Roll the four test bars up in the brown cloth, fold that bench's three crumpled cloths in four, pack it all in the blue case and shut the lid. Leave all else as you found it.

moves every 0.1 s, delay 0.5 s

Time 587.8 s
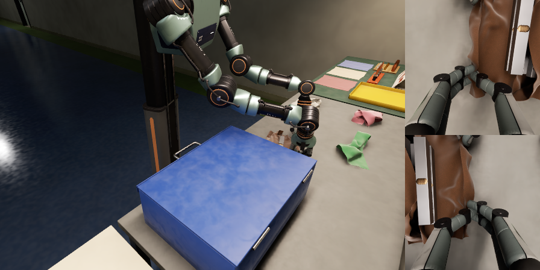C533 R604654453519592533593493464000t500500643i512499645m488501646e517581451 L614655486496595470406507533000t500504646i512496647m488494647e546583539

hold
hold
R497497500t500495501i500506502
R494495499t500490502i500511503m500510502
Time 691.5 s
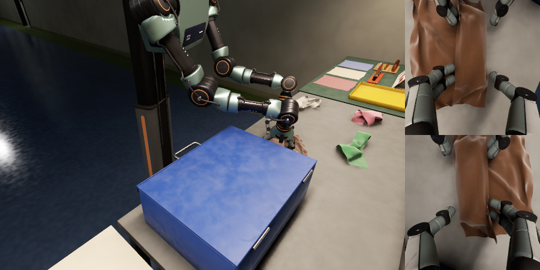C533 R581650462509593537597501474063t500459645i512539647m488539646e499585461 L588649490482590460404493528062t500540645i512461647m488461646e527588546

hold
R505498496499500499500t500505500i500495500m500495500 L506498499500500498500t500495500i500505500m500505500
R512497493498501497500t500512500i500488500m500488500 L513497499501500497500t500488500i500512500m500512500
R516496491498502497500t500512500i500488500m500488500 L517497499502499497500t500488500i500512500m500512500
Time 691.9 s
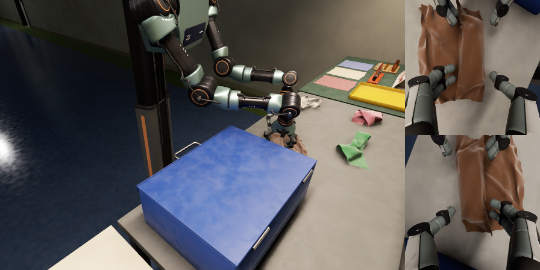C533 R581645462508593537597502474063t500459645i512539647m488539646e499585461 L589645490482590460404493528062t500540645i512461647m488461646e527587546

R515497491498502497500t500501500i500499500m500499500 L517499499502499497500t500499500i500501500m500501500
R515497492498501496500t500509499i500493499m500493499 L516499499502499496500t500491498i500507498m500507499
R514499493498501496500t500503500i500496500m500497500 L515498500502499496500t500496500i500504500m500503500
R514499493497501496500t500508499i500493499m500494499 L514499500502498497500t500491498i500508499m500507499
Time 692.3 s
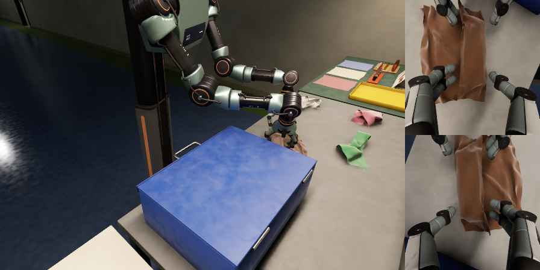C533 R584644461510593536596499473054t500464645i512535647m488535646e501584460 L592644489484590461404495528054t500536645i512465647m488465647e529586545

R513500492497501497500t500518494i500485496m500485496 L515500500503497497500t500482494i500515496m500515496
R513501493497501497500t500503500i500498500m500498500 L514502500503496497500t500498500i500502500m500502500
R513503493497501496500t500496501i500503501m500502501 L514502499503496497500t500505502i500497501m500498501
R513503494497501496500t500490503 L514503500504496497500
